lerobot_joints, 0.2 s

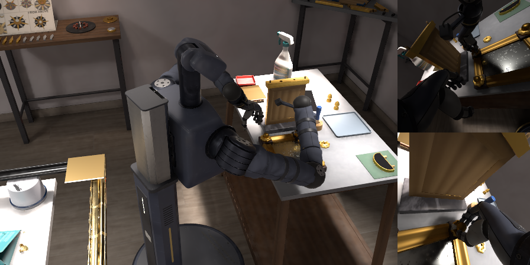R joints 57 19 -54 92 41 -79 26, 600 -20 804, 0 -1 -100, 88 48 -1, 18, tips 16 31 124, 21 64 125, 4 63 125, -12 59 122, -27 61 109. L joints 93 36 -95 138 53 -94 102, 407 80 854, 0 0 -100, -100 1 0, 58, tips 15 -10 124, 21 -84 126, 4 -83 125, -12 -84 122, -28 -86 109. Torso joints 557. Base. Camera -561 -975 1887, 44 67 -60, 83 -56 -2
{"right_j1.pos": 56.9, "right_j2.pos": 18.8, "right_j3.pos": -53.6, "right_j4.pos": 92.2, "right_j5.pos": 40.5, "right_j6.pos": -79.3, "right_j7.pos": 26.0, "right_grip.pos": 18, "right_thumb_x.pos": 16.2, "right_thumb_y.pos": 31.2, "right_thumb_z.pos": 123.8, "right_index_x.pos": 20.8, "right_index_y.pos": 64.2, "right_index_z.pos": 125.0, "right_middle_x.pos": 4.2, "right_middle_y.pos": 63.2, "right_middle_z.pos": 124.5, "right_ring_x.pos": -12.3, "right_ring_y.pos": 58.7, "right_ring_z.pos": 121.8, "right_little_x.pos": -27.4, "right_little_y.pos": 60.7, "right_little_z.pos": 109.0, "left_j1.pos": 92.7, "left_j2.pos": 35.9, "left_j3.pos": -94.5, "left_j4.pos": 138.2, "left_j5.pos": 53.1, "left_j6.pos": -94.3, "left_j7.pos": 101.7, "left_grip.pos": 61, "left_thumb_x.pos": 14.7, "left_thumb_y.pos": -10.1, "left_thumb_z.pos": 124.3, "left_index_x.pos": 20.7, "left_index_y.pos": -83.5, "left_index_z.pos": 125.6, "left_middle_x.pos": 4.3, "left_middle_y.pos": -83.2, "left_middle_z.pos": 125.1, "left_ring_x.pos": -12.3, "left_ring_y.pos": -84.1, "left_ring_z.pos": 121.5, "left_little_x.pos": -27.7, "left_little_y.pos": -85.8, "left_little_z.pos": 109.1, "t1.pos": 556.6, "forward.pos": 0.0, "left.pos": 0.0, "turn_left.pos": 0.0}

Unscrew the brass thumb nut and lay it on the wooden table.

{"right_j1.pos": 59.2, "right_j2.pos": 20.4, "right_j3.pos": -52.4, "right_j4.pos": 84.5, "right_j5.pos": 61.3, "right_j6.pos": -72.9, "right_j7.pos": -6.7, "right_grip.pos": 2, "right_thumb_x.pos": 15.2, "right_thumb_y.pos": 43.2, "right_thumb_z.pos": 120.8, "right_index_x.pos": 20.9, "right_index_y.pos": 55.7, "right_index_z.pos": 122.8, "right_middle_x.pos": 4.2, "right_middle_y.pos": 60.2, "right_middle_z.pos": 123.5, "right_ring_x.pos": -12.3, "right_ring_y.pos": 58.6, "right_ring_z.pos": 121.8, "right_little_x.pos": -27.4, "right_little_y.pos": 60.6, "right_little_z.pos": 109.0, "left_j1.pos": 92.7, "left_j2.pos": 35.9, "left_j3.pos": -94.5, "left_j4.pos": 138.2, "left_j5.pos": 53.0, "left_j6.pos": -94.2, "left_j7.pos": 101.6, "left_grip.pos": 60, "left_thumb_x.pos": 14.5, "left_thumb_y.pos": -10.0, "left_thumb_z.pos": 124.3, "left_index_x.pos": 20.7, "left_index_y.pos": -83.6, "left_index_z.pos": 125.6, "left_middle_x.pos": 4.3, "left_middle_y.pos": -83.2, "left_middle_z.pos": 125.0, "left_ring_x.pos": -12.3, "left_ring_y.pos": -84.5, "left_ring_z.pos": 121.5, "left_little_x.pos": -27.8, "left_little_y.pos": -85.9, "left_little_z.pos": 109.1, "t1.pos": 556.5, "forward.pos": 0.0, "left.pos": 0.0, "turn_left.pos": 0.0}
